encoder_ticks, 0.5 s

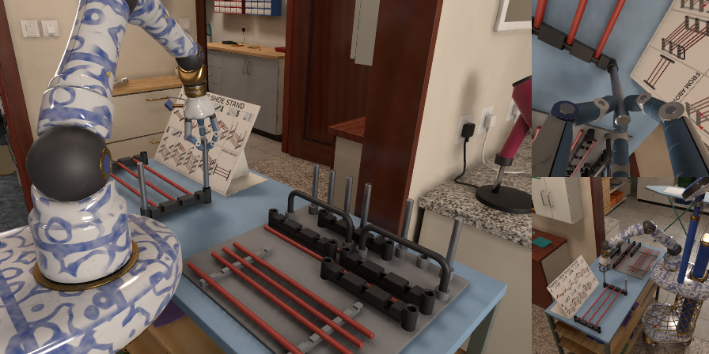R joints -50 40 -18 84 9 50 32, 515 329 984, 14 1 -99, 99 -1 14, 9, tips 0 -13 145, 11 6 145, -11 7 145. Torso joints 579. Base. Camera -108 -603 1366, 62 67 -40, 74 -67 2
1483,2504,1846,3006,2150,2621,2408,9,0,-13,145,11,6,145,-11,7,145,579,0,0,2048

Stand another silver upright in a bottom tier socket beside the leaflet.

1486,2517,1850,3011,2153,2603,2407,14,0,8,132,-15,-10,124,16,-9,124,579,0,0,2048
